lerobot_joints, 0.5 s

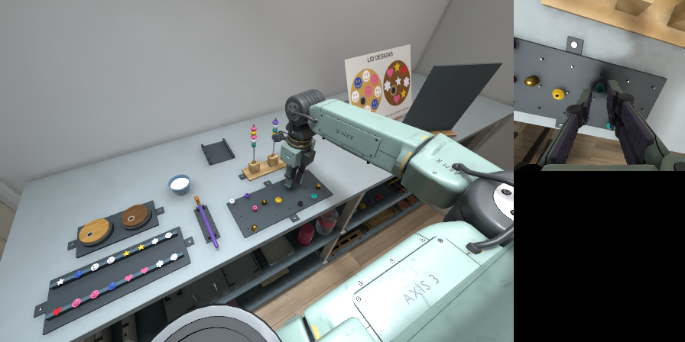R joints 99 107 -91 106 -74 84 -9, 570 -341 43, 1 0 -100, 26 -96 1, 22. Torso joints 618. Base. Head -28 45. Camera 228 -38 524, 63 -33 -71, -46 -89 0
{"j1.pos": 99.0, "j2.pos": 106.9, "j3.pos": -91.0, "j4.pos": 106.3, "j5.pos": -74.3, "j6.pos": 84.0, "j7.pos": -8.8, "grip.pos": 18, "t1.pos": 618.3, "forward.pos": 0.0, "left.pos": 0.0, "turn_left.pos": 0.0, "pan.pos": -27.6, "tilt.pos": 45.0}

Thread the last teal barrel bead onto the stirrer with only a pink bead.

{"j1.pos": 98.0, "j2.pos": 105.9, "j3.pos": -92.5, "j4.pos": 105.7, "j5.pos": -75.2, "j6.pos": 83.4, "j7.pos": -8.8, "grip.pos": 16, "t1.pos": 618.4, "forward.pos": -0.1, "left.pos": -0.2, "turn_left.pos": 0.0, "pan.pos": -27.6, "tilt.pos": 45.0}
